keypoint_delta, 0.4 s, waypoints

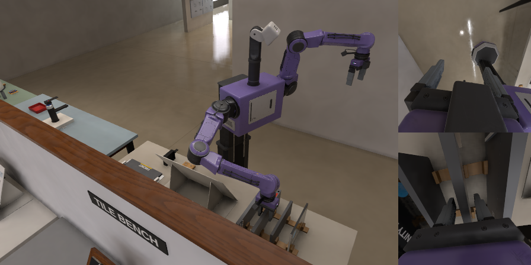R 246 1078 860, 0 100 0, -80 0 60, 44. L 805 658 1396, 0 100 0, -83 0 -55, 94. Base. Camera 1157, -4 56 83, 100 6 0

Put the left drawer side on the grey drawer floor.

R500500500465499527535499474 L500500500 B500500500
